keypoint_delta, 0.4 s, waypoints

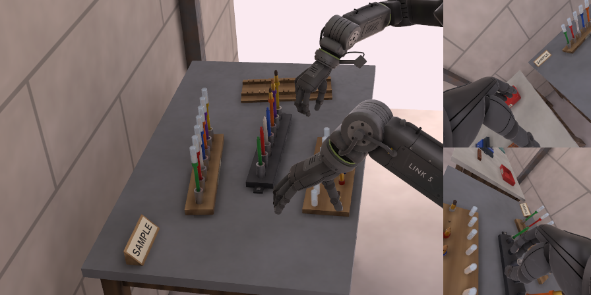R 138 969 1576, -7 100 1, -81 -5 -58, 22, tips 13 22 105, 20 57 105, 5 57 105, -8 34 55, -18 33 50. L 80 812 1006, 0 100 0, 97 0 -22, 81, tips 13 10 103, 18 -89 104, 3 -90 105, -11 -90 102, -24 -88 86. Base. Camera 1929, -5 56 83, 100 9 0

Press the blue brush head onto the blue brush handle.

R561579424513498494520502500t500499500i500500500m500500500r500500500l500500500 L500500500500500500500500500 B500500500
